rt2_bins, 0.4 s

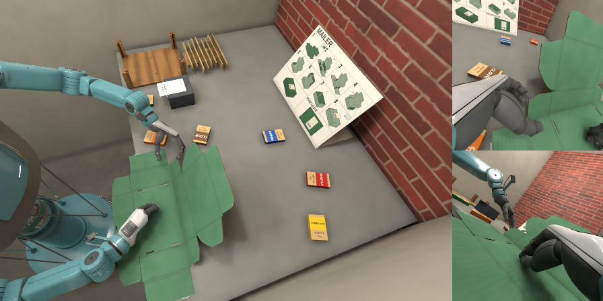R 541 -77 795, 38 55 -74, 59 47 65, 0, tips 15 45 123, 22 52 126, 5 48 123. L 602 104 835, -5 -83 -56, -94 -15 30, 56, tips 15 -11 124, 21 -83 126, 4 -82 125. Base. Camera 730 -331 1617, 10 49 -87, 99 -11 5

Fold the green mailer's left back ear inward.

0 128 128 128 128 128 128 255 128 128 128 128 128 128 128 128 128 128 116 119 174 128 98 108 128 128 128 128 128 128 128 128 128 128 128 128
